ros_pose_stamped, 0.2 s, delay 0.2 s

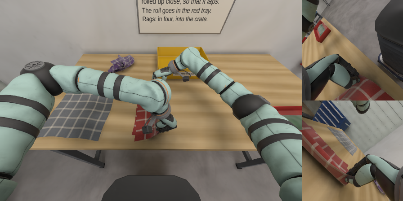R 590 -26 56, 0 24 -97, 0 97 24, 0, tips 13 28 105, 18 38 104, 4 38 105. L 342 -41 51, 0 33 -94, 0 94 33, 0, tips 12 -26 103, 18 -36 103, 4 -35 104. Base. Head 0 42. Camera 167 0 467, 61 0 -79, 0 -100 0
right_pose: {position: {x: 0.5903, y: -0.0264, z: 0.0565}, orientation: {x: -0.001, y: -0.993, z: -0.121, w: 0.001}}
right_gripper: {position: 0.0000}
right_thumb: {thumb_x: 0.0128, thumb_y: 0.0280, thumb_z: 0.1045}
right_index: {index_x: 0.0178, index_y: 0.0379, index_z: 0.1040}
right_middle: {middle_x: 0.0042, middle_y: 0.0379, middle_z: 0.1054}
left_pose: {position: {x: 0.3420, y: -0.0409, z: 0.0505}, orientation: {x: -0.002, y: -0.986, z: -0.166, w: 0.001}}
left_gripper: {position: 0.0000}
left_thumb: {thumb_x: 0.0119, thumb_y: -0.0263, thumb_z: 0.1033}
left_index: {index_x: 0.0177, index_y: -0.0363, index_z: 0.1034}
left_middle: {middle_x: 0.0041, middle_y: -0.0353, middle_z: 0.1037}
base: {forward: 0.0000, left: 0.0000, turn_left: 0.000}
head: {pan: 0.001, tilt: 0.734}

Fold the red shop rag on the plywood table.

right_pose: {position: {x: 0.5901, y: -0.0528, z: 0.0357}, orientation: {x: -0.001, y: -0.987, z: -0.159, w: 0.002}}
right_thumb: {thumb_x: 0.0158, thumb_y: 0.0574, thumb_z: 0.0915}
right_index: {index_x: 0.0147, index_y: 0.0211, index_z: 0.0938}
right_middle: {middle_x: 0.0042, middle_y: 0.0282, middle_z: 0.0994}
left_pose: {position: {x: 0.3414, y: -0.0665, z: 0.0290}, orientation: {x: -0.002, y: -0.976, z: -0.216, w: -0.001}}
left_thumb: {thumb_x: 0.0160, thumb_y: -0.0511, thumb_z: 0.0932}
left_index: {index_x: 0.0145, index_y: -0.0212, index_z: 0.0939}
left_middle: {middle_x: 0.0043, middle_y: -0.0284, middle_z: 0.0993}
base: {forward: 0.0000, left: 0.0002, turn_left: 0.000}
